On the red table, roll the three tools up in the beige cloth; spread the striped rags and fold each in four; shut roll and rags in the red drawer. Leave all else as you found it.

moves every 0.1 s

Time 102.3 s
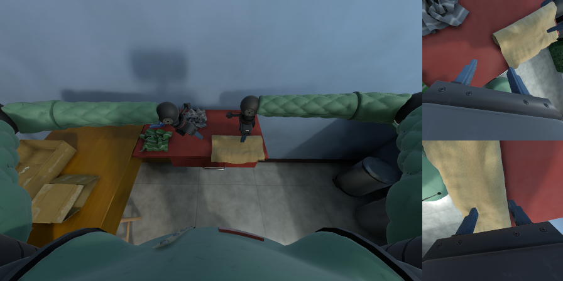C551 R540652379500600506502494600069e654567328 L480640373545587521570480432067e336571325 E500552

R493504509494500500500 L498497513493498494500
R497501504 L499497507496499497500
L500498502499500499503
hold
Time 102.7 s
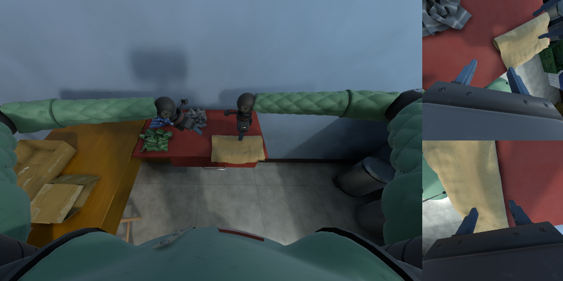C551 R539653381500600500502500600069e651568331 L479639377550585516570471435067e335571324 E500552

R501499499
hold
hold
hold
hold
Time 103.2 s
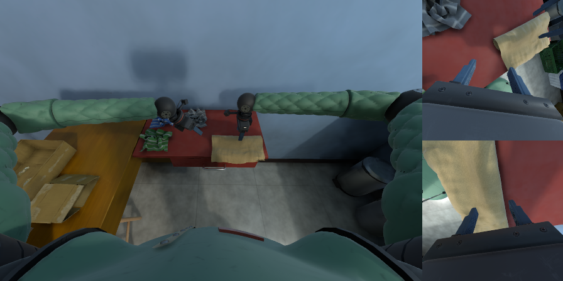C551 R539653381500600500502500600069e651568331 L479640377550585516570472435070e335571324 E500552

hold
L501498498
R501499499
hold
L501499499
hold
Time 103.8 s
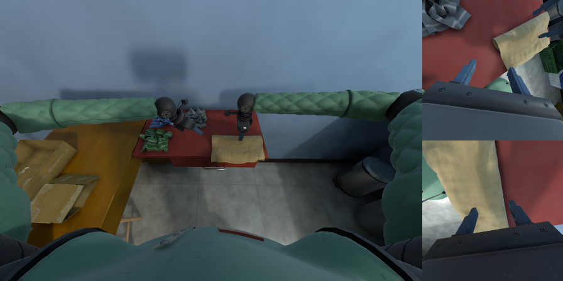C551 R539653381500600501502499600069e651568331 L479639377550585516570472435070e335571325 E500552

hold
R504500500
R507502500
R511505500
